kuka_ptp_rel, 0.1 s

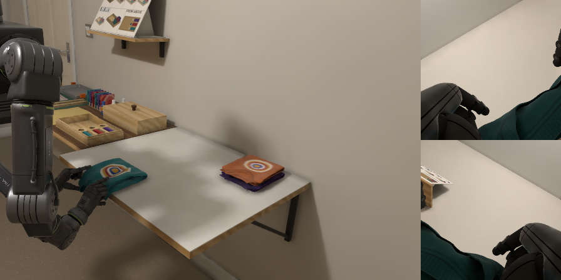R joints -14 16 -51 67 -145 -79 154, 306 -66 779, 95 25 -20, 20 2 98, 55, tips 13 -7 104, 13 86 105, 5 37 62, -8 34 55, -18 32 50. L joints -15 15 -49 66 -147 -79 155, 306 62 776, 95 -25 -20, -20 2 -98, 56, tips 13 7 104, 13 -86 105, 5 -37 62, -9 -34 56, -18 -33 50. Torso joints 781. Base. Camera -222 -1025 1385, 69 63 -35, 70 -72 7

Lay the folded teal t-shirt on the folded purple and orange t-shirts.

R: PTP_REL {A1 0.13, A2 -0.02, A3 0.01, A4 -0.02, A5 0.06, A6 0.10, A7 0.02}
L: PTP_REL {A1 0.01, A2 0.09, A3 0.03, A4 0.23, A5 0.06, A6 0.17, A7 -0.04}
L: GRIP(55.4)
